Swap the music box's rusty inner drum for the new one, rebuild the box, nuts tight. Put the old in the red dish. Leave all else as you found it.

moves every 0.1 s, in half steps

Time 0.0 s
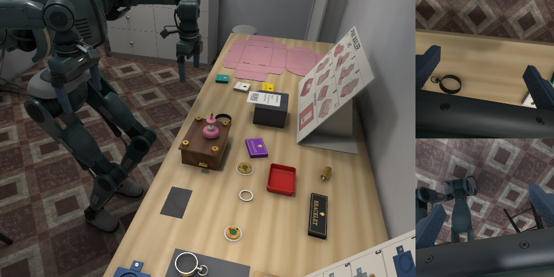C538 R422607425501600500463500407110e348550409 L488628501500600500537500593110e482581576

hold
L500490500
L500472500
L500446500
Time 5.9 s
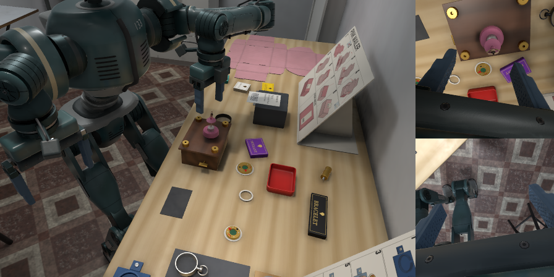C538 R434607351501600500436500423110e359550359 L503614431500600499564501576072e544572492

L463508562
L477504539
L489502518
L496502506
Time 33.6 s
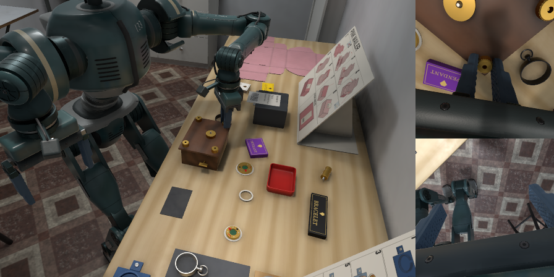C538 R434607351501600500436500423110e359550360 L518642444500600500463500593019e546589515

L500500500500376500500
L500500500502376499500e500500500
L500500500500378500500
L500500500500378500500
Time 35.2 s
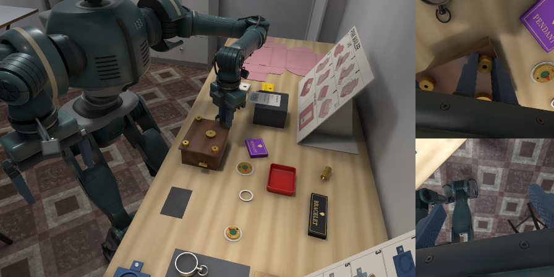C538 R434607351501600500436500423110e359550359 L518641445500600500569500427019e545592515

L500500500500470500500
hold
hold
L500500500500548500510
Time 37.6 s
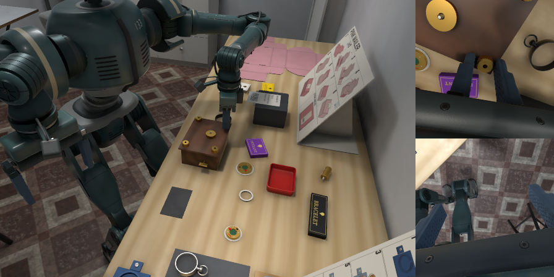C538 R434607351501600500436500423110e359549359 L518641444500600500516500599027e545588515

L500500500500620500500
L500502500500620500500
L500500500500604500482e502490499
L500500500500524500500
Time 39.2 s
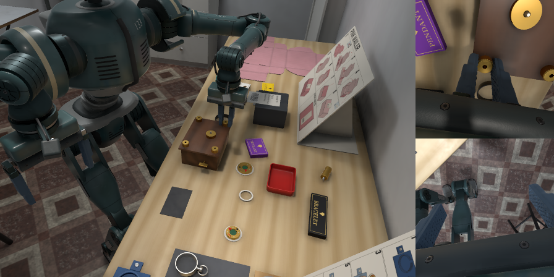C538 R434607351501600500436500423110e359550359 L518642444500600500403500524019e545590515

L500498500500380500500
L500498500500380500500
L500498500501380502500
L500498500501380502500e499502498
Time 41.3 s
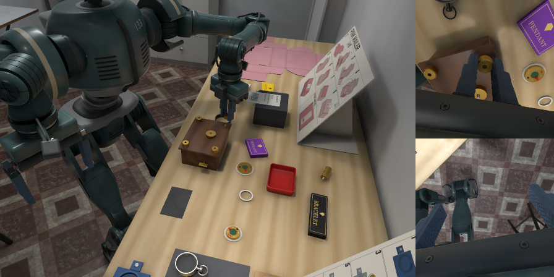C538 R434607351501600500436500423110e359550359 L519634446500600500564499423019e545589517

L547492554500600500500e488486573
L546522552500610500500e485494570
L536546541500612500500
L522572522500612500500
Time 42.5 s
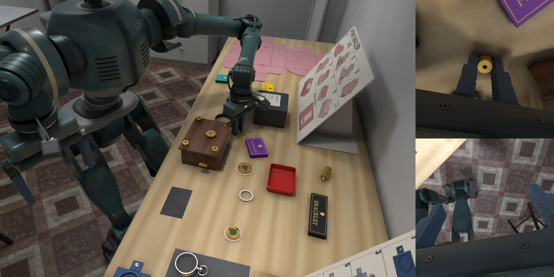C538 R434607351501600500436500423110e359550359 L529659457500600500428500430019e541596532

hold
L500500500
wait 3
L500500500500500500510
hold
hold
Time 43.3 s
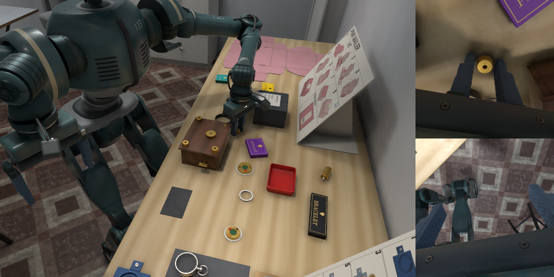C538 R434607351501600500436500423110e359550359 L529659457500600500429500430029e541596532

hold
L500496500
L500484500
L500468500499510498500
L500456500499534498500
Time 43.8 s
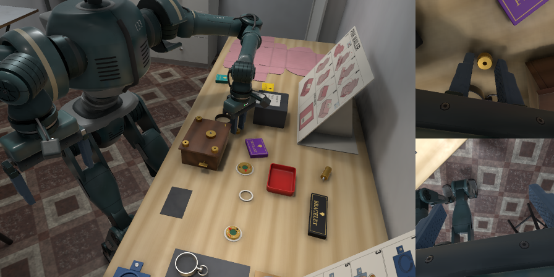C538 R434607351501600500436500423110e359550359 L529656457500600500427500432029e541595532

L498446501500562500500
L500434500500588500500
L499430498500604500500
L496432493500610500500
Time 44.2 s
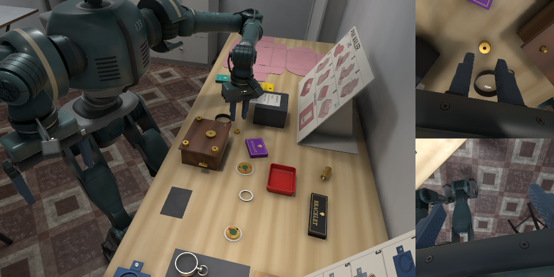C538 R434607351501600500436500423110e359550359 L529645457501600500404501473029e542590532

L491440484501610502500e509472476
L486454469500610500500
L479470454500610500500
L473486442500612500500
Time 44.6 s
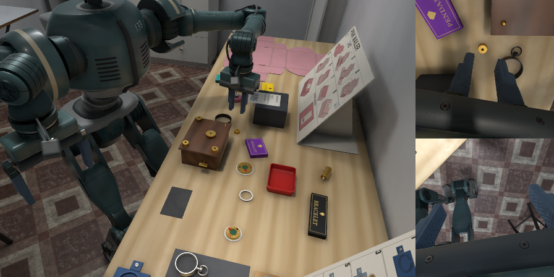C538 R434607351501600500436500423110e359550360 L526633451500600500418500558029e544586525

L471496436500610500500
L470500434500610500500
L470500432500610500500
L468502433500610500500e500496420
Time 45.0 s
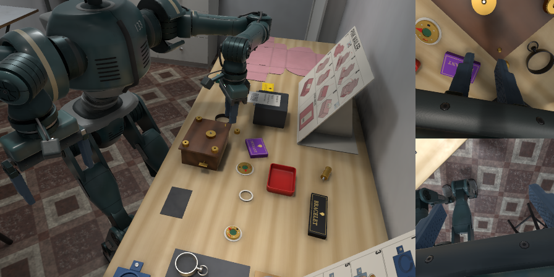C538 R434607351501600500436500423110e359550360 L520632437500600500484500599029e546587508

L468502433500610500500
L470500432498610501500
L470500434498610501500
L471500436498612501500
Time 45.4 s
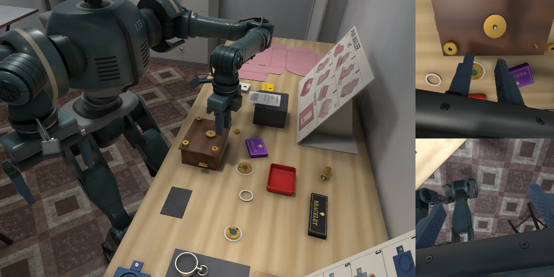C538 R434607351501600500436500423110e359550359 L514633425500600500551500586029e544587492

L473504443499612498500
L480514458499610498500
L488522475498604501500
L494520489498588501500
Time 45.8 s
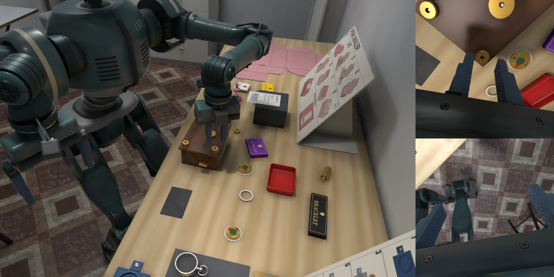C538 R434607351501600500436500423110e359550359 L509635414500600500599500515029e542588482

L499514496500564500500
L500508500500532500500
hold
hold
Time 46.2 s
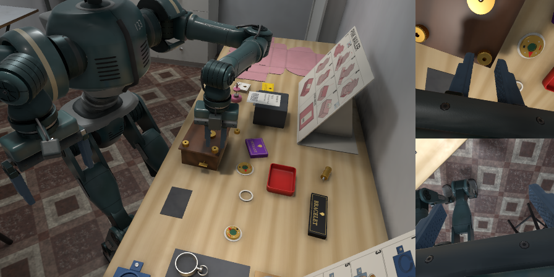C538 R434607351501600500436500423110e359550359 L509637414500600500599500486029e541589482

L500498500500500500500
hold
L500500500
L500504500
L500514500
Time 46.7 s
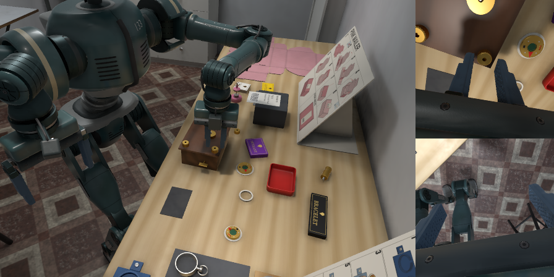C538 R434607351501600500436500423110e359550359 L509638414500600500599500486029e541589482

L500522500
L500524500
L499518498
hold
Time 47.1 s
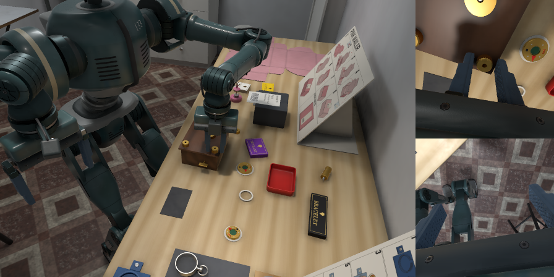C538 R434607351501600500436500423110e359550359 L509642414500600500599500486029e541591482

L500502500500500500471
hold
hold
hold
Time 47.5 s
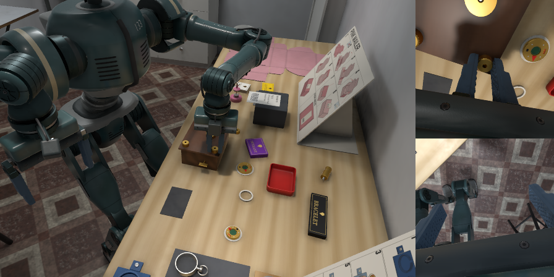C538 R434607351501600500436500423110e359550359 L509642414500600500599500486019e541591482

L500500500500482500500
L500500500500438500500
L500500500500398500500
L500500500500382500500
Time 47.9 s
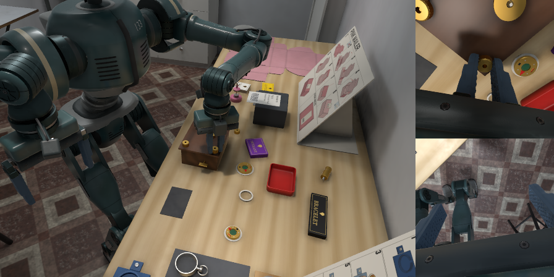C538 R434607351501600500436500423110e359550359 L509642414500600500594500535018e541592482

L500500500500378500500
L500500500500378500500
L500500500500378500500
L500500500500378500500
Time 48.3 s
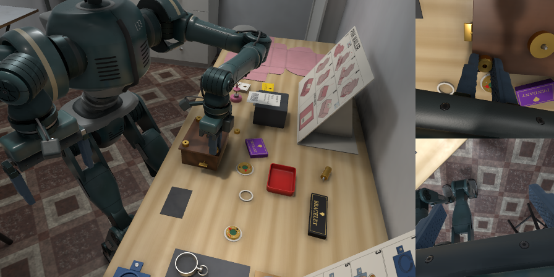C538 R434607351501600500436500423110e359550359 L509642414500600500533500594018e541593482

L500500500500378500500
L500500500500378500500
L500500500500378500500
L500500500500380500500
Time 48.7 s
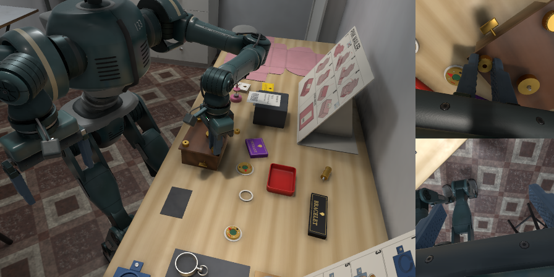C538 R434607351501600500436500423110e359550359 L509642414500600500449500586018e541595482

L500500500500380500500
L500500500500378500500
L500500500500378500500
L500500500500378500500
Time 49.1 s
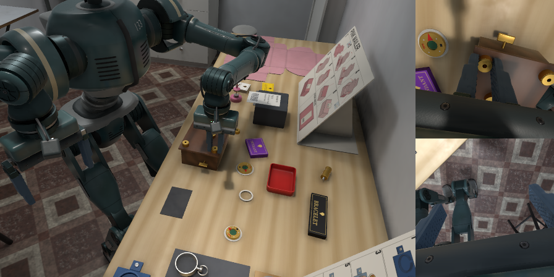C538 R434607351501600500436500423110e359550359 L509642414500600500401500516018e540597482

L500500500500378500500
L500500500500378500500
L500500500500378500500
L500500500500378500500e502488499
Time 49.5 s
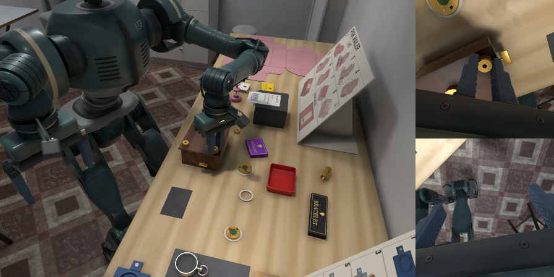C538 R434607351501600500436500423110e359550359 L509642414500600500417500444018e540600481

L500500500500380500500
L500500500500380500500e503492501
L500500500500378500500
L500500500500378500500
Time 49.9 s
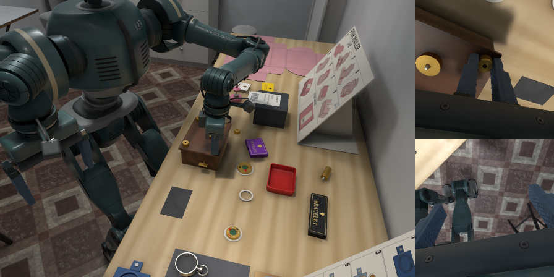C538 R434607351501600500436500423110e359550359 L509642414500600500501500400018e540598482

L500500500500378500500
L500500500500378500500
L500500500500396500500
L500500500500442500500
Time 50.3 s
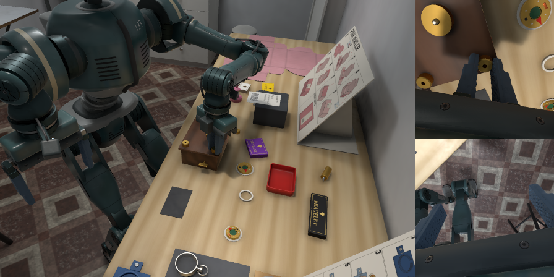C538 R434607351501600500436500423110e359550359 L509642414500600500570500429018e539601482

L500500500500480500500
hold
hold
L500500500500550500510
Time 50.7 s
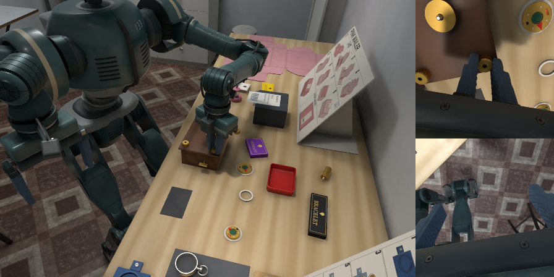C538 R434607351501600500436500423110e359550359 L509642414500600500571500430018e539601481

L500500500500600500509
L502500499500622500500
L500500500500622500500
L500500500500624500500
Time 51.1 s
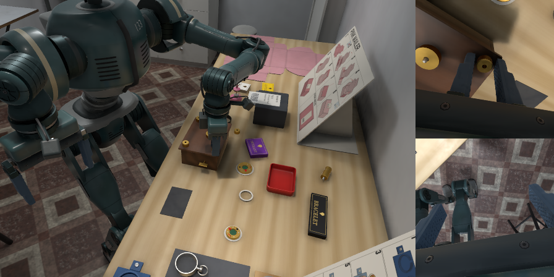C538 R434607351501600500436500423110e359550359 L509642414500600500493500400027e540598482

L500500500500624500500
L500500500500624500500
L500500500500624500500
L500500500500624500500
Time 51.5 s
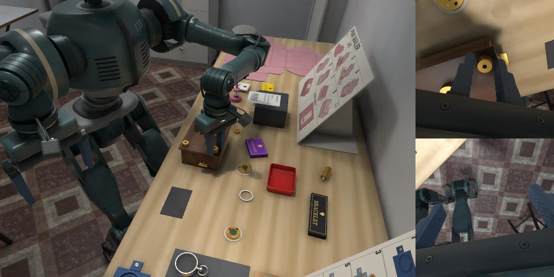C538 R434607351501600500436500423110e359550359 L509642414500600500418500443027e540596482

L500500500500622500500
L500500500498622501500
L500500500500624500500
L500500500500624500500
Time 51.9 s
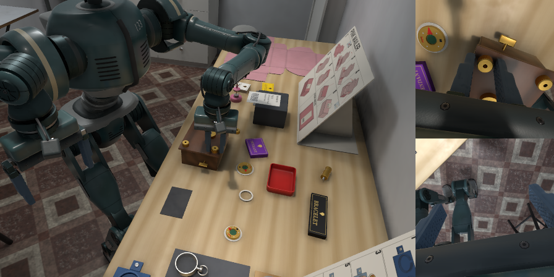C538 R434607351501600500436500423110e359550359 L509642414501600500404501527027e541594482

L500500500500624500500
L500500500500624500500
L500500500500624500500
L500500500500624500500
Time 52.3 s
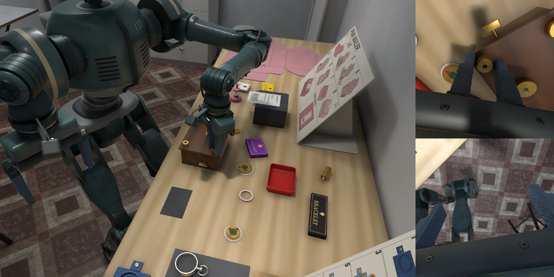C538 R434607351501600500436500423110e359550359 L509642414500600500460500592027e541592482

L500500500500624500500
L500500500500624500500
L500500500500622500500
L500500500500622500500
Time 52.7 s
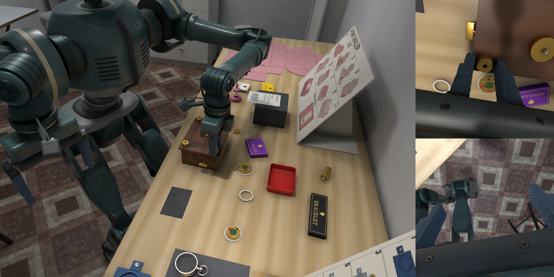C538 R434607351501600500436500423110e359550359 L509642414500600500546500589027e541591482

L500500500500624500500
L500500500500624500500
L500500500500624500500
L500500500500624500500
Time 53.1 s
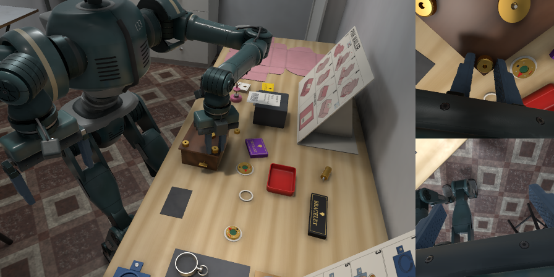C538 R434607351501600500436500423110e359550359 L508642414500600500598500520027e541590482

L500500500500608500482
L500500500500526500500
L500500500500434500500
L500500500500386500500
